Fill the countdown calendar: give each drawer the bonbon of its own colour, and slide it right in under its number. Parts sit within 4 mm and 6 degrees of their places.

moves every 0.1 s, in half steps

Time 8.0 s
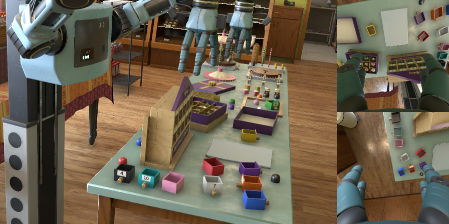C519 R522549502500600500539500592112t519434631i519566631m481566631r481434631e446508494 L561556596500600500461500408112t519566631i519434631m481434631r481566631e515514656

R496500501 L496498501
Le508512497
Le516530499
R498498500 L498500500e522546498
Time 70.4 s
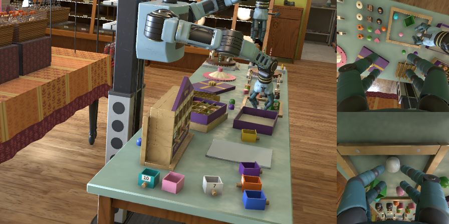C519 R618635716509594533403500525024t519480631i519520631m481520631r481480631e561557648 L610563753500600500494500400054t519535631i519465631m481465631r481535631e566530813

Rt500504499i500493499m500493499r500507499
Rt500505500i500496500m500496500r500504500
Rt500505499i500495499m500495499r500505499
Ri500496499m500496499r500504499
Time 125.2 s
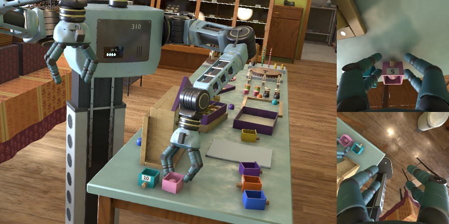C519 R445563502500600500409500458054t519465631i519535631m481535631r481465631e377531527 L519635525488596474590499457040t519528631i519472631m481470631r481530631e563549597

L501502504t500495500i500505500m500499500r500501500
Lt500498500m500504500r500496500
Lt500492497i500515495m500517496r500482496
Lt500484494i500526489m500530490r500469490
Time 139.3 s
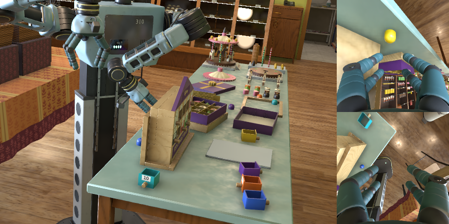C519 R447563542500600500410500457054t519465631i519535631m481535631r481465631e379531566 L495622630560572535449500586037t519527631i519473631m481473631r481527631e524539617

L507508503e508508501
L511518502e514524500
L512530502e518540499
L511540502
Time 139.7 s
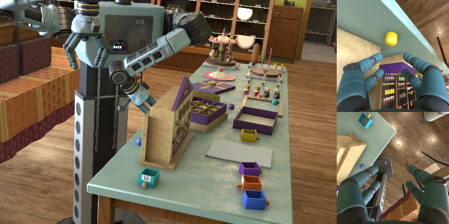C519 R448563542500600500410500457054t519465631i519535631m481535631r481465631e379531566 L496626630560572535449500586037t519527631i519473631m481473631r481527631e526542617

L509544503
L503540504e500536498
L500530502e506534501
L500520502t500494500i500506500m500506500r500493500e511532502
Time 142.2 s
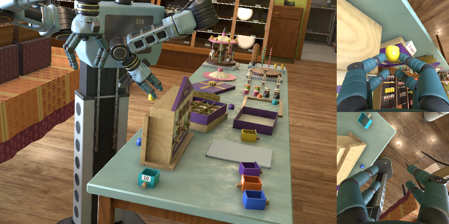C519 R448563542500600501410500457054t519465631i519535631m481535631r481465631e379531566 L496601631559573534450500586021t519517631i519481631m481486630r481512630e531527622

L584400531t500495499m500502499e558382584
L618436538e592428590
L640466540500498500500e606450602
L651486530495482507500e618466627
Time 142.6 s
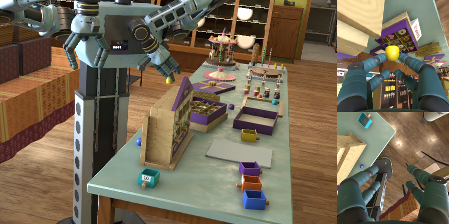C519 R447563542500600501410500457054t519465631i519535631m481535631r481465631e379531566 L514588636559573534449500586020t519517631i519481631m481488629r481511629e545510638

L651494516488464516500e628490651
L640496504478440526500e631524671
L631496493467422532500e620558679
L619498487460408531500
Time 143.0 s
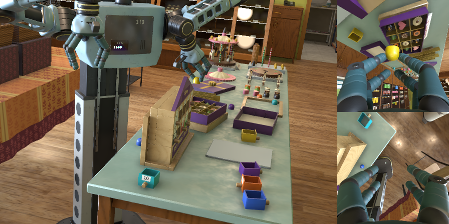C519 R448563542500600501410500457054t519465631i519535631m481535631r481465631e379531566 L539587637536584540425500566020t519517631i519481631m481488629r481511629e568512666

L613500482459402523500
L606500477464400514500
L597502472470400505500
L593506471480398499500
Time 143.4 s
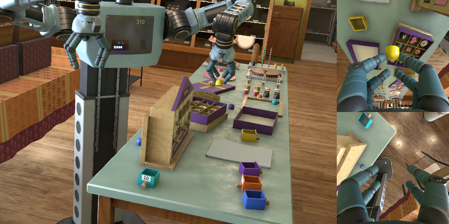C519 R448563542500600500410500457054t519465631i519535631m481535631r481465631e379531566 L557587632503595531401499512020t519517631i519481631m481488629r481511629e577525688

L590512469489398498500e513542518
L588524469502398500500e513538492
L585536472513398506500e510526472
L577554473523398515500e509526454
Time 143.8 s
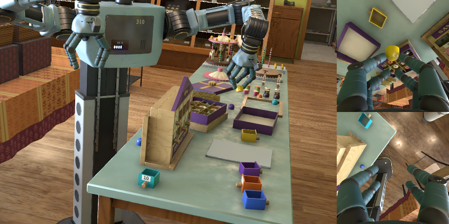C519 R448563542500600500410500457054t519465631i519535631m481535631r481465631e379531566 L572591626484595526412498453020t519517631i519481631m481488629r481511629e579531688

L571568476528398522500e509538446
L558586482529400532500
L547596488526406538500
L532598495521418539500
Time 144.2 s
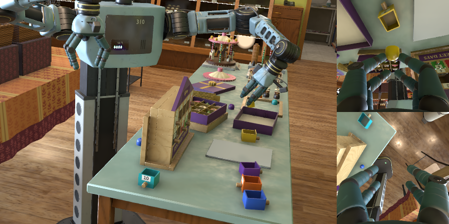C519 R448563542500600500410500457054t519465631i519535631m481535631r481465631e379531566 L582604622451584523455498411020t519517631i519481631m481488629r481511629e581539679

L520590499514432534500
L511572502508452525500
L505550503505468515500
L501526504501484508500
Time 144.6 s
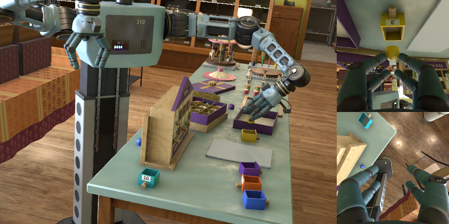C519 R448563542500600500410500457054t519465631i519535631m481535631r481465631e379531566 L584617622432573509487500401020t519517631i519481631m481488629r481511629e581548675

hold
hold
L498500500
hold
L498502500
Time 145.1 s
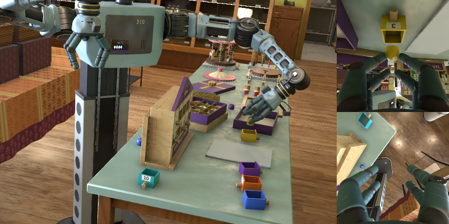C519 R448563542500600500410500457054t519465631i519535631m481535631r481465631e379531566 L584618622431572507489500401020t519517631i519481631m481488629r481511629e581549675

L498510500
L496522499
L496532499500502498500
L496536499
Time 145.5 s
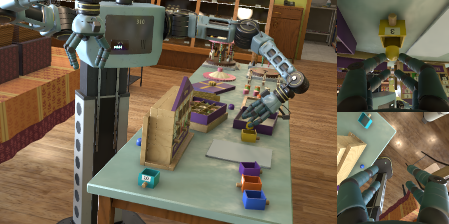C519 R448563542500600500410500457054t519465631i519535631m481535631r481465631e379531566 L584623621431572508489500401020t519517631i519481631m481488629r481511629e581550674

L498532500
L498524502t500497499i500505499
L498514502500500500500t500499500i500502500
L498508502t500501500i500499500m500499500r500501500
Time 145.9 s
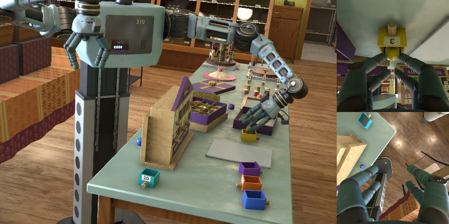C519 R448563542500600500410500457054t519465631i519535631m481535631r481465631e379531566 L584627621431572508489500401021t519518631i519480631m481488629r481511629e580553672

Lt500503500i500497500m500496500r500504500
Lt500505499i500495499m500494500r500506500
Lt500516500i500484500m500483502r500518502
Lt500513500i500489500m500483502r500518502
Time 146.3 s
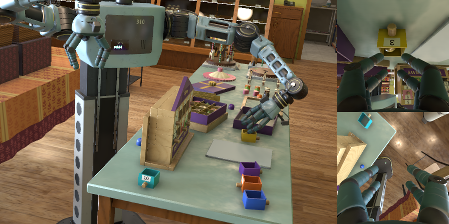C519 R448563542500600500410500457054t519465631i519535631m481535631r481465631e379531566 L584627621431572508488500401040t519527631i519472631m481478630r481521630e580553671

L498492502r500515502
L500488502499500494500
L508488501497500468500m500496500r500504500
L518494501494500440500e508462572
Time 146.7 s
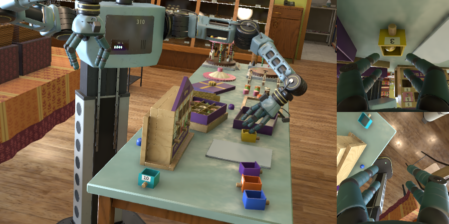C519 R448563542500600500410500457054t519465631i519535631m481535631r481465631e379531566 L585626621439579508488501401050t519533631i519467631m481468631r481532631e581551674

L527502502490500427500r500502500e507470578
L530508499489500433500
L522508496493500455500
hold
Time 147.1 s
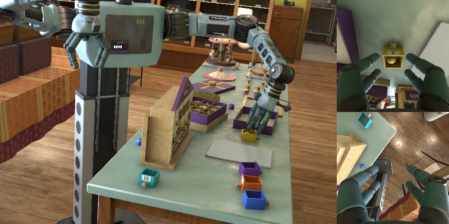C519 R448563542500600500410500457054t519465631i519535631m481535631r481465631e379531566 L590628621471596503488500401050t519533631i519467631m481467631r481533631e581547685

hold
hold
hold
hold
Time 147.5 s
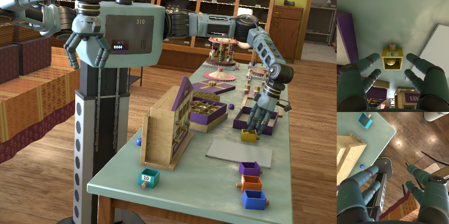C519 R448563542500600500410500457054t519465631i519535631m481535631r481465631e379531566 L591628621472596503489500401050t519533631i519467631m481467631r481533631e581546686

hold
hold
L496498501
hold
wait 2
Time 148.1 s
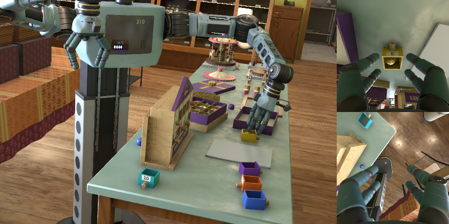C519 R448563542500600500410500457054t519465631i519535631m481535631r481465631e379531566 L590628621472596503489500401050t519533631i519467631m481467631r481533631e581546686

L514512502
L528526499
L532538499
L524540498t500495500i500505500m500505500r500495500
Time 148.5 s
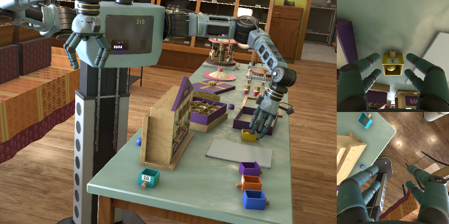C519 R448563542500600500410500457054t519465631i519535631m481535631r481465631e379531566 L594632620471596503489500401050t519533631i519467631m481467631r481533631e581548683

L514528500
L504514501t500495500i500505500r500495500
Lt500495500i500505500m500499500r500500501
Lt500495500i500505500m500499500r500501500
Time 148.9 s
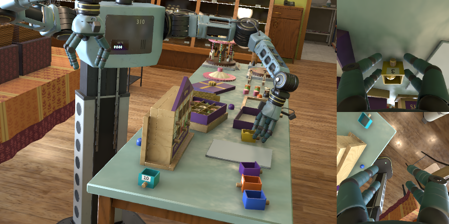C519 R448563542500600500410500457054t519465631i519535631m481535631r481465631e379531566 L596636620472596503488500401039t519527631i519472631m481470631r481531631e581549681

Lt500499500i500501500m500501500r500499500
Lt500494498i500509498m500512498r500488497
Lt500487495i500520493m500524493r500476493
Lt500481493i500529488m500532488r500467488
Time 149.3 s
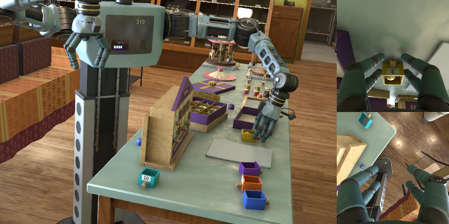C519 R448563542500600500410500457054t519465631i519535631m481535631r481465631e379531566 L596636620472596503489500401023t519520629i519481629m481472631r481529631e581550681

L498488502501500506500t500487495i500521491m500529489r500470489
L500478502502500512500t500510504i500487505m500505500r500494500
L498460498513500516500m500506500r500494500
L489448492522502521500m500507500r500492500
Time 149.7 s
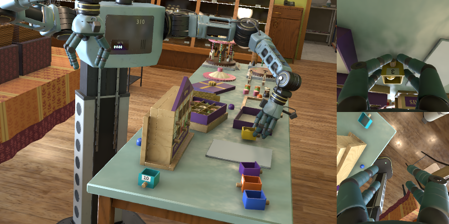C519 R448563542500600500410500457054t519465631i519535631m481535631r481465631e379531566 L596633620467594505489502401016t519519630i519486628m481471631r481529631e581549679

L459440474525502518500m500509500r500490500
L426438455523506515500m500511499r500489499
L397438440513508508500m500512499r500488498
L381438430507510505500m500513498r500487498e488470451
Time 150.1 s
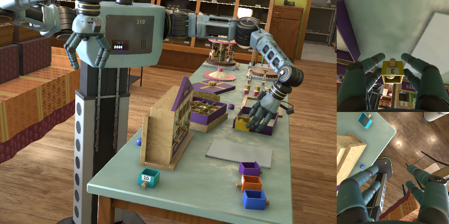C519 R448563542499600500410500457054t519465631i519535631m481535631r481465631e379531566 L586622614459589519485514402030t519523631i519478631m481471632r481529633e580547670

L375438427502510502500m500514498r500486497
L372440425500512502500m500515497r500485497
L372440425500510502500m500516496r500484496
L375442427498510500500m500517496
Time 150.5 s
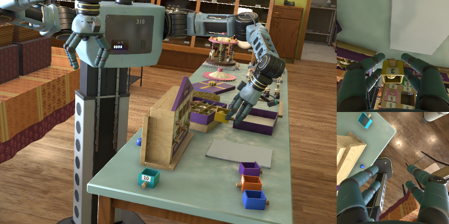C519 R448563542500600500410500457054t519465631i519535631m481535631r481465631e379531566 L564612600460589523478515403030t519523631i519477631m481471633r481529633e577541661

L385448442487508494500m500518495r500482495
L400456457474506490500m500519495e491464491
L424472482472504488500m500520494r500481494
L449484498474502490500m500521494r500480494
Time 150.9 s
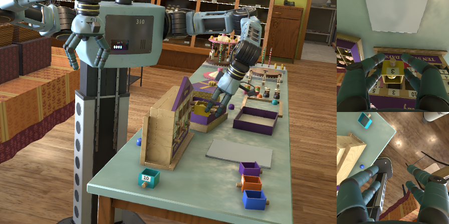C519 R448563542500600501410500457054t519465631i519535631m481535631r481465631e379531566 L546604591466593515474506404030t519523631i519477631m481472633r481528632e575536658

L472494504m500521493r500479493
Lm500522493r500478493
Lm500523492r500477492
Lm500524492r500476492
